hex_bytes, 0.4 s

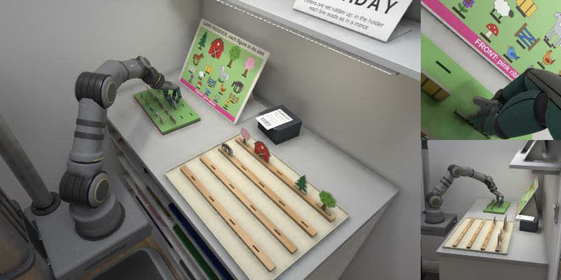R -167 724 1015, 0 100 -2, 92 0 40, 0, tips 13 33 105, 18 43 106, 4 46 105. Base. Camera 769, -1 68 73, 100 1 0

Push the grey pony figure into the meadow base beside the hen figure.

800800800800800800F077E377E82080584E816800838809800800800
